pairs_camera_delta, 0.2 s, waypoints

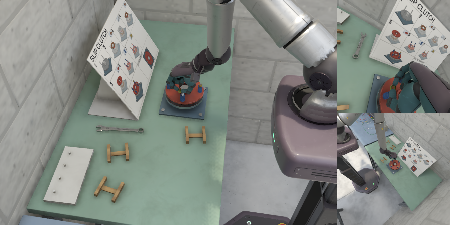R 40 -73 1315, -2 68 73, -88 -35 31, 2, tips 18 34 107, 19 58 108, 6 44 69, -10 41 61, -22 40 55. Base. Camera 1875, 0 -69 -73

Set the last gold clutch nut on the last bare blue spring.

position x=+12 y=-2 z=+9 rotation rx=-0.5 ry=+0.4 rz=-1.5 grip=-2 thumb thumb_x=+0 thumb_y=+2 thumb_z=-1 index index_x=+0 index_y=-2 index_z=-1 middle middle_x=+0 middle_y=+0 middle_z=+0 ring ring_x=+0 ring_y=+0 ring_z=+0 little little_x=+0 little_y=+0 little_z=+0 | base forward=+0 left=+0 turn_left=+0.0
